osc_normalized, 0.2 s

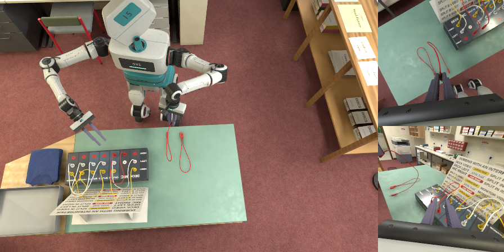R 608 -106 199, 50 71 -49, 82 -58 -1, 26. L 462 260 260, 20 -3 -98, -16 -99 0, 10. Base. Camera 962 401 1507, -37 -3 -93, -15 99 2

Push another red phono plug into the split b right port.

[0.000, 0.000, 0.000, 0.000, 0.000, 0.000, 0.60, 0.022, -0.038, 0.232, -0.045, -0.189, -0.126, 1.00, 0.000, 0.000, 0.000]
